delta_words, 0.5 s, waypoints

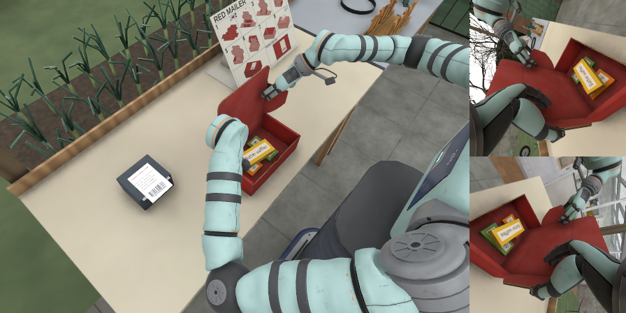R 140 636 641, -25 91 34, -81 0 -58, 47, tips 12 9 105, 18 67 105, 4 70 105. L -11 637 468, -37 91 20, -47 0 -88, 46, tips 12 -11 105, 17 -68 105, 3 -70 105. Base. Camera 829, 2 84 54, 100 -3 0

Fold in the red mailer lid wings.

R right 4 down 3 near 11 ccw 6 close 2t501499500i500500500m500497501 L right 11 down 2 near 3 cw 6 open 1t501504500i500501501m500503500 B500500500
